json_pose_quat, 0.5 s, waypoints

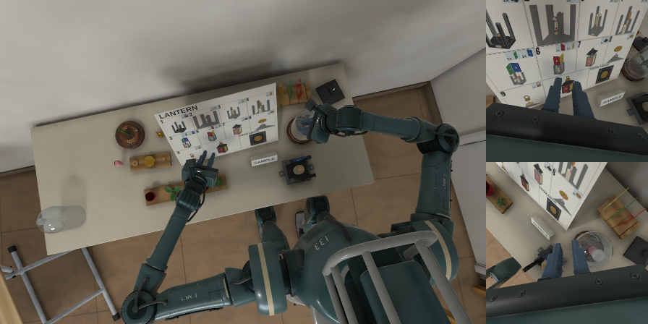R 462 -1 1010, 19 35 -92, 88 -48 -1, 17. L 428 334 948, 69 -33 -64, -41 -91 2, 19. Base. Camera 278 237 1922, 11 -2 -99, -17 -99 0
{"right": {"position": [0.462, -0.001, 1.010], "rotation": [0.107, -0.842, -0.498, -0.175], "gripper": 0.017}, "left": {"position": [0.428, 0.334, 0.948], "rotation": [0.100, 0.886, -0.186, 0.412], "gripper": 0.019}, "base": [0.000, 0.000, 0.000]}

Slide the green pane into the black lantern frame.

{"right": {"position": [0.560, -0.011, 1.009], "rotation": [0.055, -0.952, -0.231, -0.195]}, "left": {"position": [0.428, 0.333, 0.948]}}
